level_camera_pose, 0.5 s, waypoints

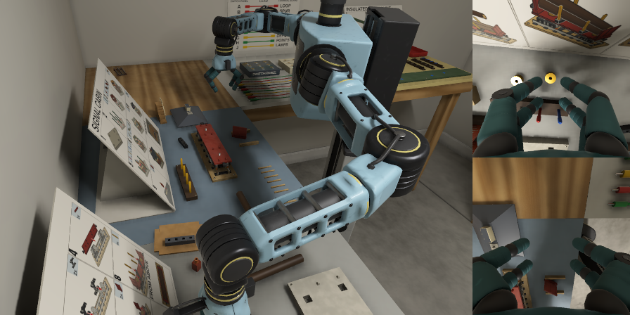R -27 488 1137, 0 100 0, 94 0 34, 57, tips 19 -37 119, 19 36 119, -19 36 119, -19 -36 119. L 2 557 271, 0 100 0, -42 0 91, 26, tips 19 21 131, 19 -21 131, -19 -21 131, -19 21 131. Base. Camera 588, 3 58 82, 100 -4 0
R493622534500600500594500534057t500500500i500500500m500500500r500500500 L500639318500600500458500591026t500500500i500500500m500500500r500500500 B500500500

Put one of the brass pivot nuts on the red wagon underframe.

Ri500501500 L501642318500600501462499593026
